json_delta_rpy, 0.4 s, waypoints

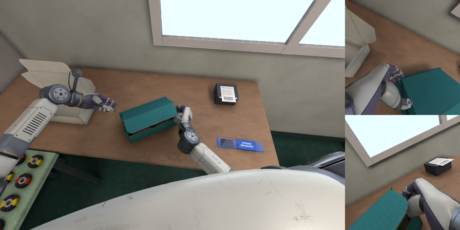R 529 -128 109, 77 45 -46, 54 -84 9, 2, tips 15 36 124, 21 53 126, 4 51 124, -12 52 120, -28 81 109. L 578 153 158, -31 -74 -59, -83 -9 55, 60, tips 15 -9 124, 21 -85 125, 4 -84 125, -13 -85 122, -27 -87 109. Base. Head -14 57. Camera 117 -17 719, 53 -13 -84, -24 -97 0

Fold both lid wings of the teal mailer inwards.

{"right": {"position": {"x": 0.7, "y": 3.1, "z": -4.3}, "rotation": {"roll": -0.1, "pitch": 0.5, "yaw": 0.4}, "grip": 0.00, "thumb": {"thumb_x": -1.0, "thumb_y": 6.0, "thumb_z": -2.1}, "index": {"index_x": -0.6, "index_y": -7.8, "index_z": -2.8}, "middle": {"middle_x": 0.0, "middle_y": 0.1, "middle_z": 0.0}, "ring": {"ring_x": 0.2, "ring_y": 0.5, "ring_z": 1.0}, "little": {"little_x": 0.1, "little_y": 1.3, "little_z": 0.0}}, "left": {"position": {"x": 31.7, "y": -41.2, "z": -20.1}, "rotation": {"roll": -3.0, "pitch": 6.7, "yaw": -12.5}, "thumb": {"thumb_x": -0.3, "thumb_y": 0.5, "thumb_z": -0.2}, "index": {"index_x": 0.2, "index_y": -0.2, "index_z": 0.1}, "middle": {"middle_x": 0.0, "middle_y": -1.2, "middle_z": 0.1}, "ring": {"ring_x": 0.1, "ring_y": -1.3, "ring_z": -0.2}, "little": {"little_x": -0.1, "little_y": 0.0, "little_z": 0.0}}, "base": {"forward": -0.5, "left": 0.2, "turn_left": 0.0}}
